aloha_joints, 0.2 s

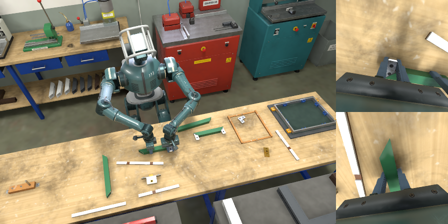R joints 100 12 -115 75 -74 71 149, 525 -48 916, 1 0 -100, -100 2 -1, 30. L joints 82 16 -84 66 82 -90 48, 558 79 917, 0 0 -100, -2 -100 0, 22. Torso joints 394. Base. Camera 1445 -69 2250, -67 11 -73, 22 97 -5
[1.430, 0.282, -1.474, 1.159, 1.427, -1.568, 0.846, 0.20, 1.752, 0.215, -2.012, 1.304, -1.286, 1.240, 2.595, 0.27, 0.394, 0.000, 0.000, 0.000]

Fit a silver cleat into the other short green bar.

[1.430, 0.264, -1.472, 1.145, 1.425, -1.569, 0.857, 0.00, 1.750, 0.216, -2.013, 1.305, -1.288, 1.236, 2.596, 0.00, 0.394, 0.000, 0.000, 0.000]
